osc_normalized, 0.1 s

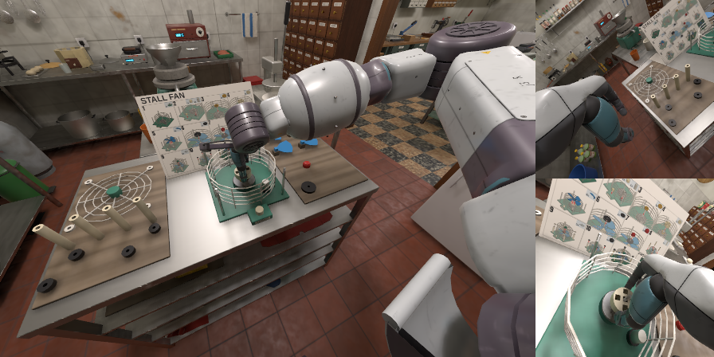R 662 -223 80, 1 0 -100, 92 -38 1, 33, tips 21 21 153, 21 94 154, 9 55 79. L 620 439 284, 1 -1 -100, -93 38 -1, 18, tips 21 -31 153, 23 -84 155, 9 -54 93. Base. Head -33 45. Camera 225 -44 496, 60 -39 -70, -54 -84 0

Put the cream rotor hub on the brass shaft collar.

[0.000, 0.000, 0.000, 0.000, 0.000, 0.000, 0.70, 0.000, 0.000, 0.000, 0.000, 0.000, 0.000, 0.000, 0.000, 0.000, 0.000, 0.000, 0.000, 0.000, 0.000, 0.000, 0.70, 0.000, 0.000, 0.000, 0.000, 0.000, 0.000, 0.000, 0.000, 0.000, 0.000, 0.000, 0.000, 0.000, 0.000]
